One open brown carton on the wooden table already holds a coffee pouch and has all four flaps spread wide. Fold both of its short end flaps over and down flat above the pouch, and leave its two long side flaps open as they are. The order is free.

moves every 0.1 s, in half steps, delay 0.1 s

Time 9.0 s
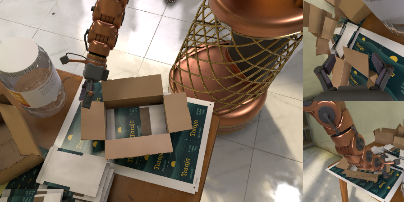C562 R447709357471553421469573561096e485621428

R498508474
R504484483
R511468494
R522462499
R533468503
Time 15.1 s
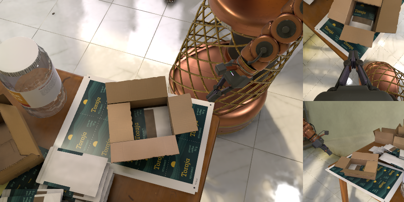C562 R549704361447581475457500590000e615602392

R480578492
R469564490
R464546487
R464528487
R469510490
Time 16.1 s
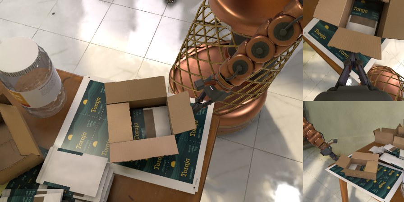C562 R536715358447581475457500590000e606619384

R464456494500496498500
R458464495502494498500
R454470496503490495500
R450478495503488495500
R447488493503488493500
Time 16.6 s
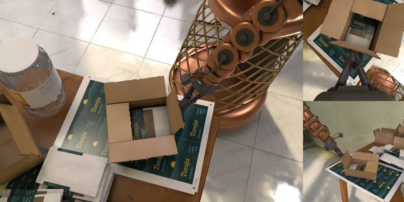C562 R525705356451583473452500588000e592605384

R447498493503488493500
R447506493503488493500
R451516492503486495500
R453526492503488495500
R458532495503488495500
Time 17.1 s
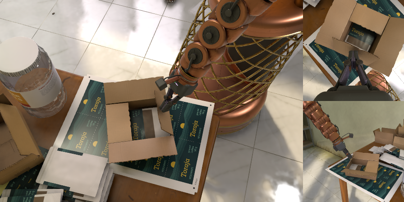C562 R511707354459587472442499582000e569600383

R462536494501488496500
R474536495501492496500
R483534498502494498500
R489524498
R494514499
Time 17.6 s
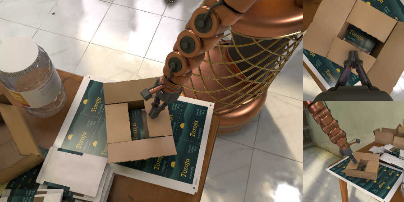C562 R503715353464589471436499577000e554606381

R498506500
hold
hold
hold
R502486502
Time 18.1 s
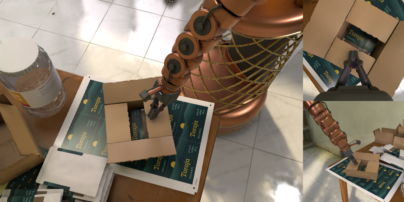C562 R502717353464589471436500577000e554609381

R505468503500500500530
R508444510
R513426522500500500540
R525420538500500498540e503412551
R535422550500500498540e513414561
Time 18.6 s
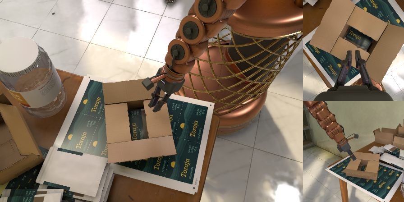C562 R505703357464588470436500577013e555598385

R542426560502500500540
R541430557504500499540
R533448546503500497540
R523464530502500498540
R514482515502500500540
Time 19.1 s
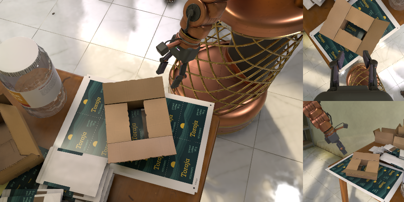C562 R514686370464588470436501577058e562578402

R506496507504500499534
hold
hold
R502500500
hold
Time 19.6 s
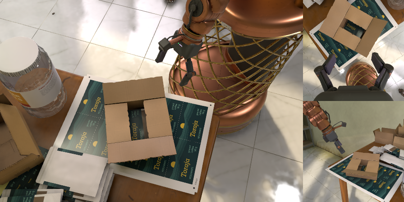C562 R515684372464589471436500577096e561575405

hold
hold
hold
hold
hold
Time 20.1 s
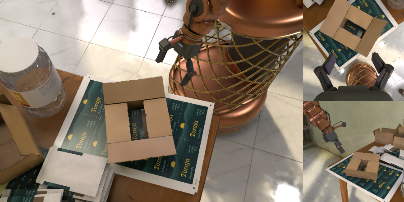C562 R515684372464589471436500577096e561575405

hold
hold
hold
hold
hold
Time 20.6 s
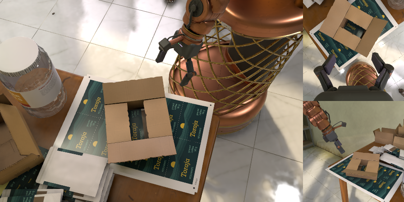C562 R515684372464589471436500577096e561575405

done
